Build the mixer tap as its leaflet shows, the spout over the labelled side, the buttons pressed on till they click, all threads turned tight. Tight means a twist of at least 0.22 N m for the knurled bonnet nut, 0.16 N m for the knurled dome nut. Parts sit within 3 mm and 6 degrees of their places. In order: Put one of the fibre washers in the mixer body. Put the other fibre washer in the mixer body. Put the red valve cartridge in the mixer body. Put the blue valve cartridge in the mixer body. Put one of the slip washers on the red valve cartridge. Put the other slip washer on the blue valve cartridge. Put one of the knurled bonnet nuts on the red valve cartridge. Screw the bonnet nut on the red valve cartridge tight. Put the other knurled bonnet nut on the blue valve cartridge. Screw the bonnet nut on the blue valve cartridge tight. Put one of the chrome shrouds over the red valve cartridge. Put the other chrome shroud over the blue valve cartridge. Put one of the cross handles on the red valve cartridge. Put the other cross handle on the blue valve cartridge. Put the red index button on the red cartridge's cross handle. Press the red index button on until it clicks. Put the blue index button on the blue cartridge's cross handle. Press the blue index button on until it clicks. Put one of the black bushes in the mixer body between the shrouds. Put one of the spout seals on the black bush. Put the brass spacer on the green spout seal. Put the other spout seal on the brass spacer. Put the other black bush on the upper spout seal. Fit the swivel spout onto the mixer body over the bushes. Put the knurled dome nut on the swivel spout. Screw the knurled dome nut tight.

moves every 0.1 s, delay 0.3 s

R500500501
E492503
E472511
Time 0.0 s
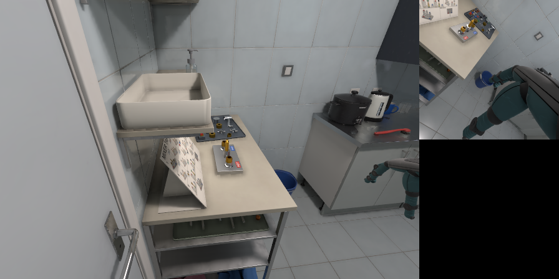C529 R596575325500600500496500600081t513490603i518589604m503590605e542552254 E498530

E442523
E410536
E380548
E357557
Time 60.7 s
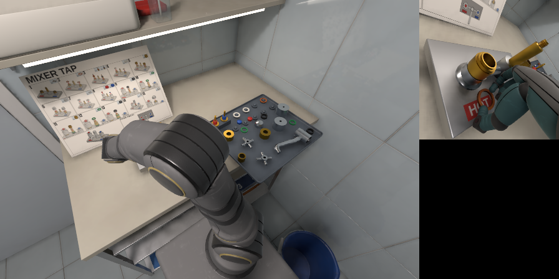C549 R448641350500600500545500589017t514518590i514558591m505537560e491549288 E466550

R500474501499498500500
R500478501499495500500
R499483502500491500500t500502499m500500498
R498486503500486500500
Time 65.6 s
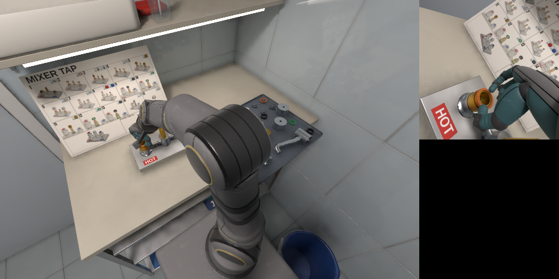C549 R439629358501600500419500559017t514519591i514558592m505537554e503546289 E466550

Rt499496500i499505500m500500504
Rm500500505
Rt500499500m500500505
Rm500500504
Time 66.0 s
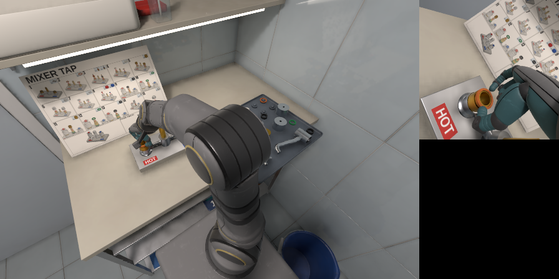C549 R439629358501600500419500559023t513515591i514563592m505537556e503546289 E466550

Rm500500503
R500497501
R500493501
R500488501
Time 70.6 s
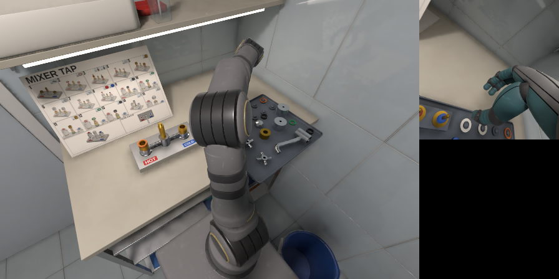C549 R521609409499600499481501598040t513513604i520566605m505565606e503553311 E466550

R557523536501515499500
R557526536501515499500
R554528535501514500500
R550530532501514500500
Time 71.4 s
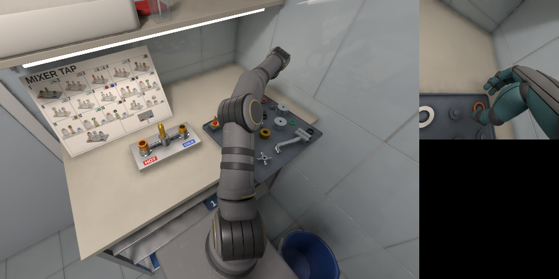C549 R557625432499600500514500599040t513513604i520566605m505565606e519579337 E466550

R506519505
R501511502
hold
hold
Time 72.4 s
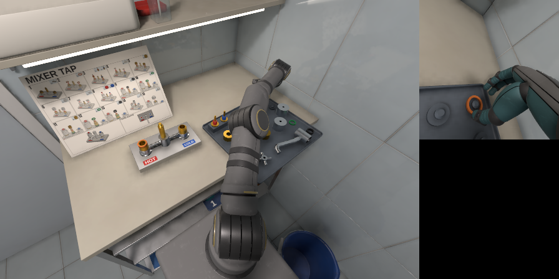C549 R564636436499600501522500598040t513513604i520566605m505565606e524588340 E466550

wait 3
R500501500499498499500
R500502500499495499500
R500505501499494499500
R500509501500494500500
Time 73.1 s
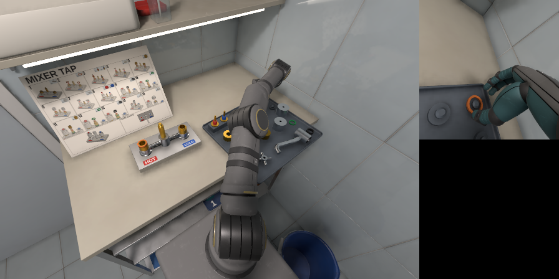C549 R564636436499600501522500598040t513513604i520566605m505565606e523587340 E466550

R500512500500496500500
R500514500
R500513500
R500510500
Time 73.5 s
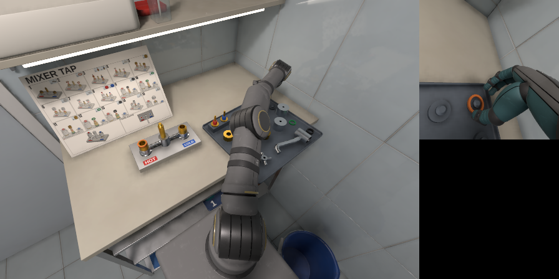C549 R564638436500600500516500599040t513513604i520566605m505565606e525589341 E466550

R500506500
hold
R499501500
hold
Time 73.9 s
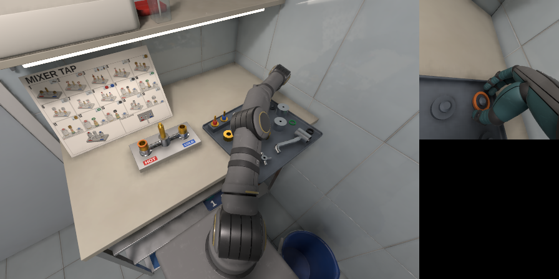C549 R564642436500600500515500599040t513513604i520566605m505565606e525590341 E466550

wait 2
Rt500505500i500495500m500494500
hold
Ri500495500
Rt500504500i500495500m500494500
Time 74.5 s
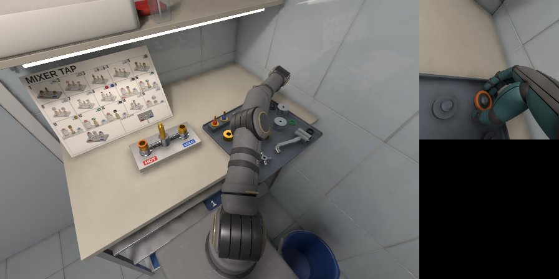C549 R564642436500600500515500599039t513514604i520566605m505565606e525590341 E466550

Rt500504500i500495500m500494500
Rt500499500i500494500m500499499
Rt500503500i500499500m500498499
Rt500508498i500498499m500497498
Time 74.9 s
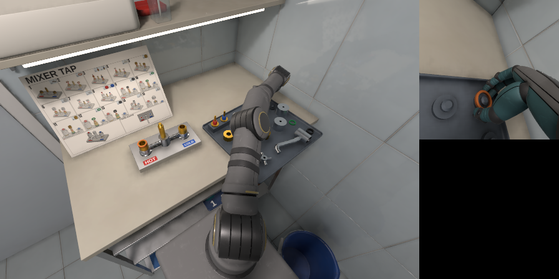C549 R564642436500600500515500599029t513518605i520560606m505559606e525590341 E466550

R500496500i500500499m500497499
R500490500t500507499i500498499
R497481498500499500500i499497499
R493472495500497500500m500496499e493487496
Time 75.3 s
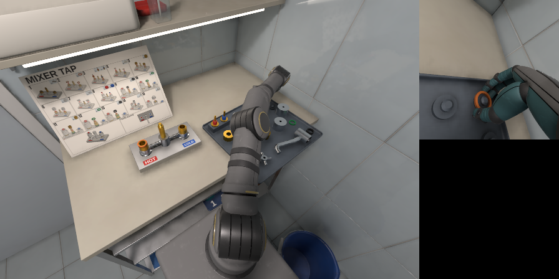C549 R564642436500600500515500599028t513518604i520558606m505558605e525590341 E466550

R483465489500494500500
R470461482500491500500
R458463474500489500500t501506499i500497500
R448468467500488500500t501507499
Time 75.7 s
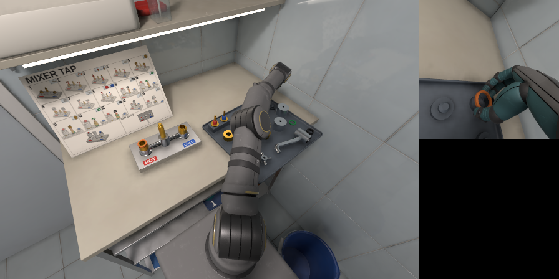C549 R562636435500600500513500599027t513518605i520559605m505558605e523586340 E466550

R443474463499488500500
R440479461499487500500t500508498i500496499m500496499
R439483460499487500500e471460457
R439486460499487500500i499496499
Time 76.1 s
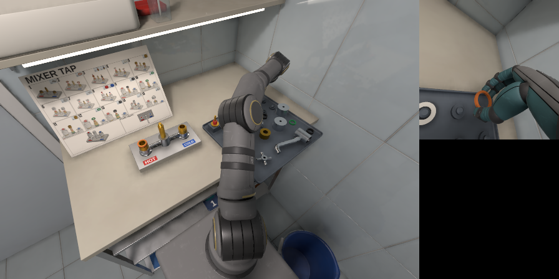C549 R549624427500600501501499600027t513518605i520558605m505558605e511569331 E466550

R438489460499487501500
R438491460499487501500
R438493460499487500500
R438494461500487500500
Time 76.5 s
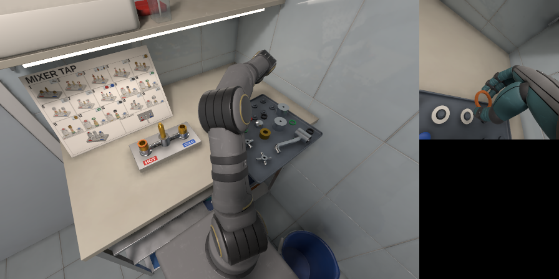C549 R529618414501600500487500599027t513518604i520558605m505558605e503556316 E466550

R438496461500487500500
R438498461500487500500
R438501461499487500500
R439503461499487501500
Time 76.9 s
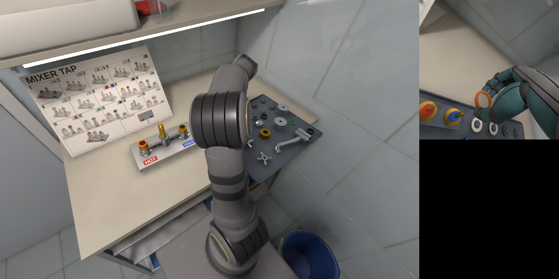C549 R509616401500600501472500596027t513518604i520558605m505558605e504549301 E466550

R442505463499487501500
R448507466499488500500
R456510472500490500500
R466513479500491500500
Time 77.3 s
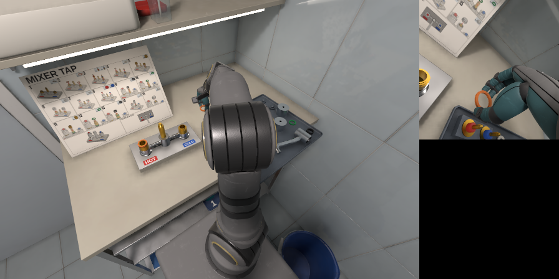C549 R488617388500600500458500591027t513518604i520558605m505558605e509545290 E466550

R477515486500493501500
R488516492
R496513497
hold
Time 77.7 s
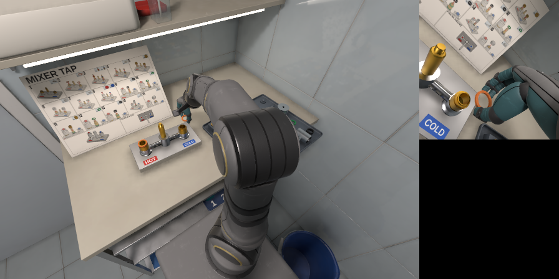C549 R474620379500600500448500585027t513518604i520558605m505558605e511545288 E466550

hold
R500501501
hold
hold
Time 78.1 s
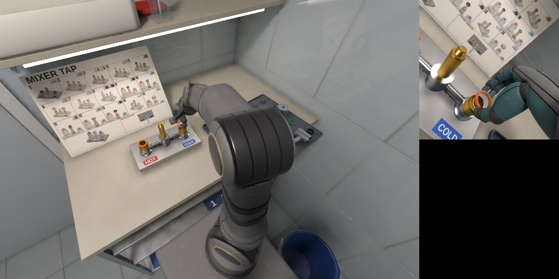C549 R472624378500600500446499584027t513518604i520558605m505558605e510545289 E466550

R500503501500500499500
R501506501
R501509501
R501510501
hold
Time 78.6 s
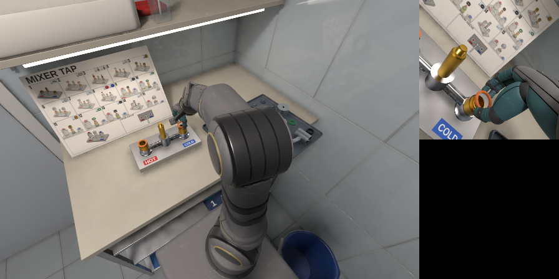C549 R472625378500600500446500584027t513518604i520558605m505558605e509545289 E466550

hold
hold
hold
hold
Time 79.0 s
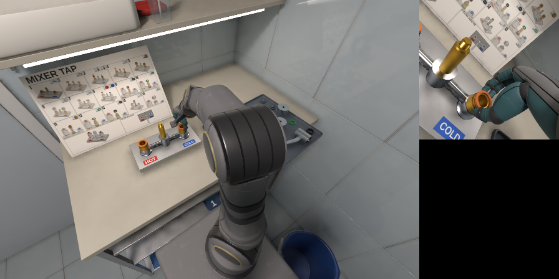C549 R472627378500600500446500584027t513518604i520558605m505557605e508546290 E466550

Rt501506499i500497499m500497499
Rt500502500i500499500m500499500
R499500500t500499500i500501500m500501500
Rt500499500i500502500
Rt500498500i500502500m500502500
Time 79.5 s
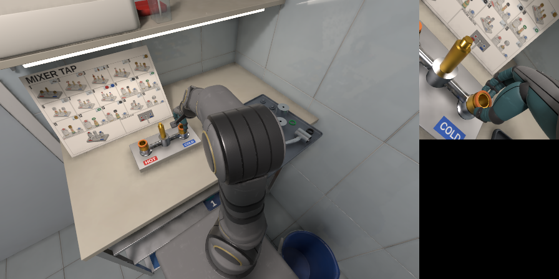C549 R472628378500600500446500584027t513518604i520558605m505558605e508546290 E466550

Rt500498500i500503500m500503500
Rt500496500i500504500m500505500
Rt500497500i500504500m500506500
Rt500499500m500504500
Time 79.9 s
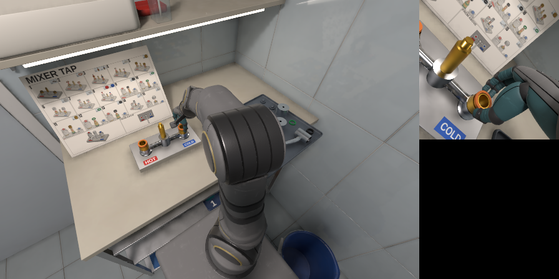C549 R472628378500600500446500584032t513516604i520561605m505560606e508546290 E466550

hold
R500499501i500501500
R500495501
R501490501
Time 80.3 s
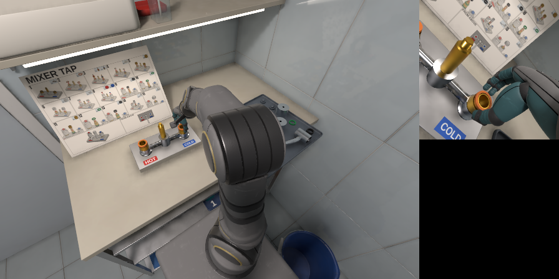C549 R472628378500600500446500584039t513514604i520564605m505565606e508546290 E466550

R503485501500501500500
R506482503500502500500
R514482506500504500500
R523483511500507500500
R535485516500510500500
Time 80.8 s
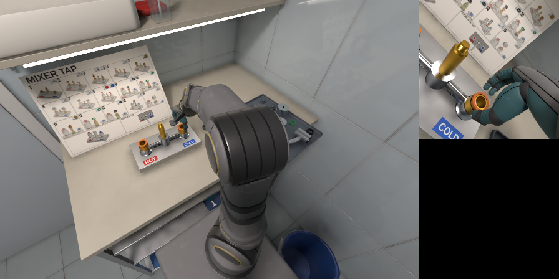C549 R472624378500600500446500584039t513514604i520565605m505565606e510545289 E466550

R544487521500512500500
R550492523500513500500
R551495523500514500500
R547500521500513500500
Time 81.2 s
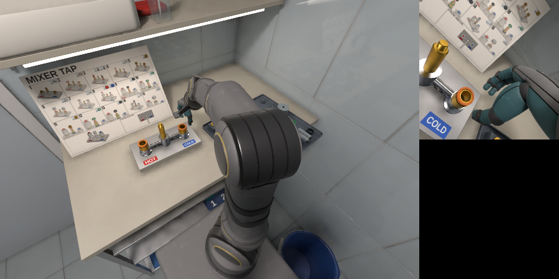C549 R480619381500600500453500588039t513514604i520565605m505565606e512545288 E466550

R541503518500511500500
R531508514500509500500
R522511511500507500500e488503511
R513513506
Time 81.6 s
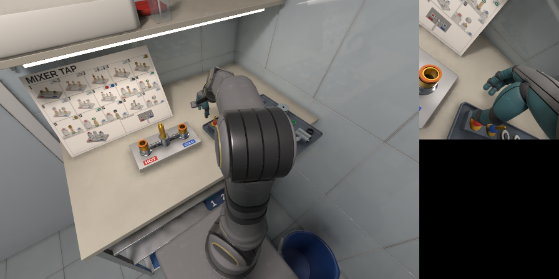C549 R496617388500600500467500594039t513514604i520565605m505565606e510546291 E466550

R506512503
R502508501
hold
hold
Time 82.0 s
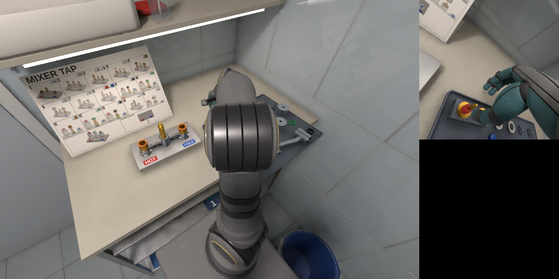C549 R504621392500600500474500597039t513514604i520565605m505565606e507546294 E466550

hold
R500503501t500503500i500497500m500497500
R500505501i500498500m500498499
R500510501t501513498i499494499m500493498
R500514501t500503500i500497500m500497500
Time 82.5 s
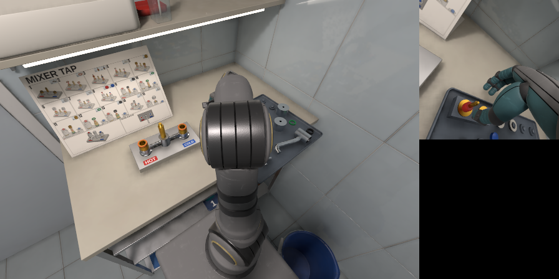C549 R504622392500600500474500597039t513514604i520565605m505565606e506547295 E466550

R500519501t500509498i499495499m500495499
R499522501t499497501i500500501m500500501
R500521501
R500519500
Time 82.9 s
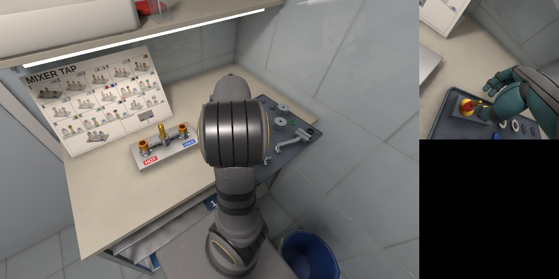C549 R504626392500600500474500597026t513521604i520560605m505560605e505547297 E466550

R500516500
R500512500
R500507500
hold
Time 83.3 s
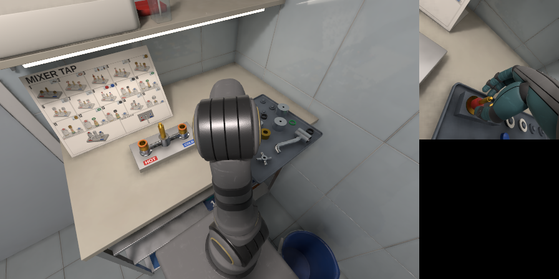C549 R504633392500600500474500597028t512519604i520560606m505560605e504548300 E466550

hold
hold
Rt500503500i500496500m500497500
Rt500505500i500493500m500495500
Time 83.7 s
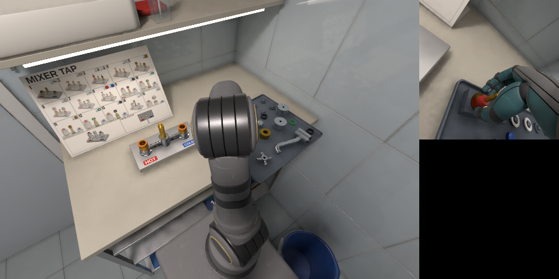C549 R504635392500600500474500597028t512519605i520560606m505560605e503549300 E466550

Rt500505500
Rt500505500i500493500m500495500
Rt500504500i500493500m500495500
Rt500504500i500493500m500495500
Rt500501500i500498499m500495500
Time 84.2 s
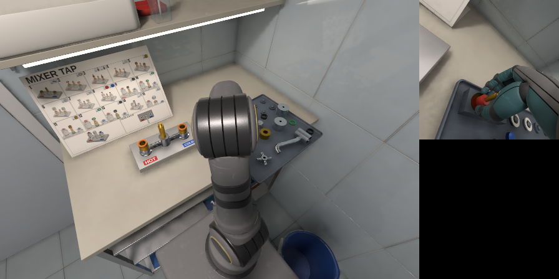C549 R504635392500600500474500597019t512523605i520554606m505555605e503549300 E466550

Rt501500500m500495500
Rt501506498i500495498m500498499
Rt501511497i499493498m500498498
R500499501t501512497m500498498
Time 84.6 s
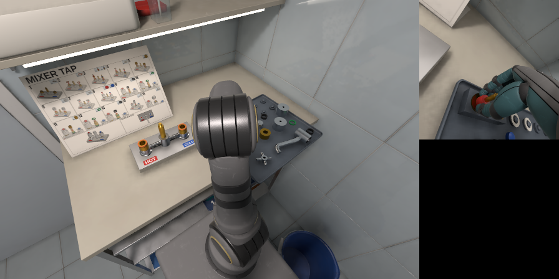C549 R504635392500600500474500597013t512525605i520550606m505551606e503549300 E466550

R500494501m500497498
R500487501t501510497
R499476500m500496498
R497465499500499500500
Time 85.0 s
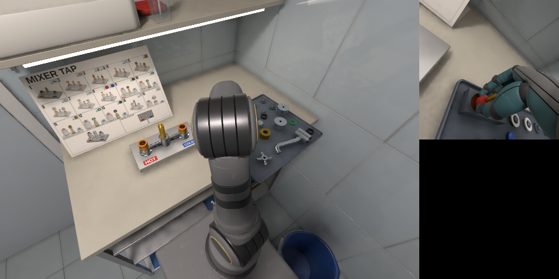C549 R504635392500600500474500597011t512526605i520549605m505551605e503549300 E466550

R490455495500496500500t501510497i499493498
R481450490499493500500t501512497m500495498
R469449484499490500500t501513496i498492498
R460452479500488500500
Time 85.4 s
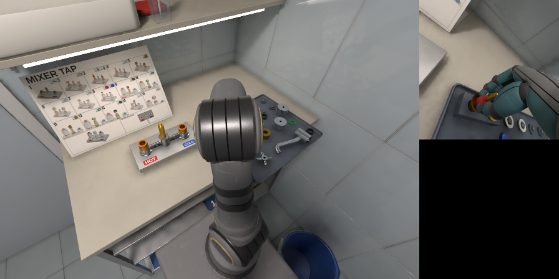C549 R503627392500600500473500596011t512526604i520549606m505551605e506547295 E466550

R453457474500486500500
R449461472500485500500
R445467471500484499500
R442472470500484499500
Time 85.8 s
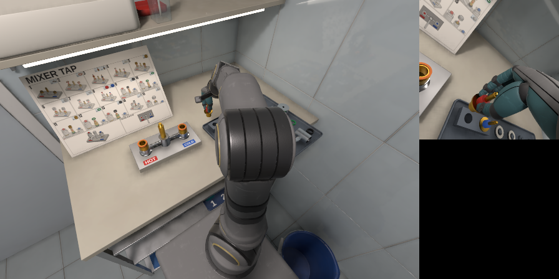C549 R493611386500600500463500593010t512527604i520548606m505551605e515545287 E466550

R440478469500484500500
R439482468499483500500
R439489467499483501500
R439496467499483500500
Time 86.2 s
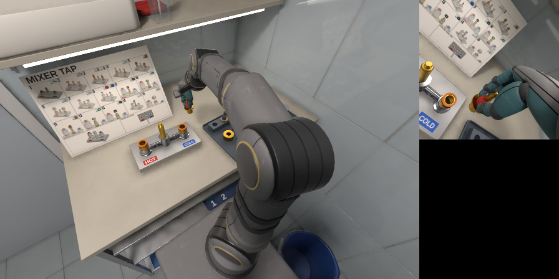C549 R475600377501600500447500585010t512527604i520548606m505551605e519545283 E466550

R442507469500484501500
R446516472500484500500
R457527477500486501500
R468534483500489500500
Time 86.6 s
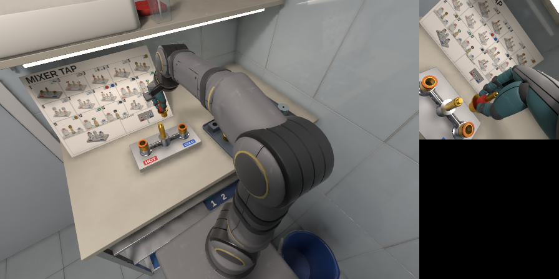C549 R455596366501600500432500573010t512527604i520548606m505551605e516545284 E466550

R481537490500493501500
R490536495500495500500
R496530498t503513496m500494497
R499522500
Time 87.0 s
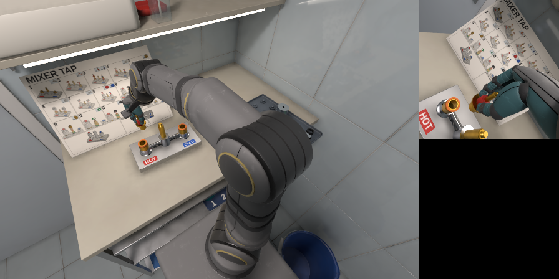C549 R440605359501600500421500562010t512527604i520548606m505551605e511545285 E466550

R500513500
hold
hold
hold
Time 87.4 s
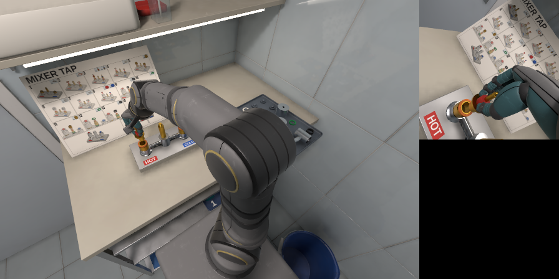C549 R439615358501600500419500559010t513526604i520548606m506550605e509545286 E466550

hold
R501500501497500503500
R501502502495500506500
R501507502495500506500
R501512501496500505500
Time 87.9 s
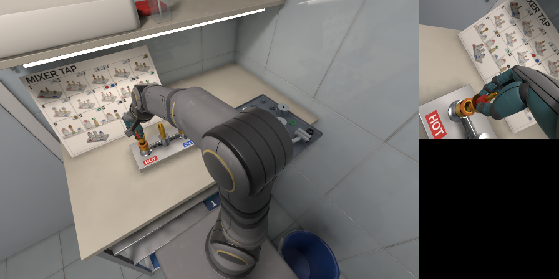C549 R439616357500600500419500559010t513526604i520548606m506550605e508545286 E466550

R500517500
R500520500
R500518501
R500517501
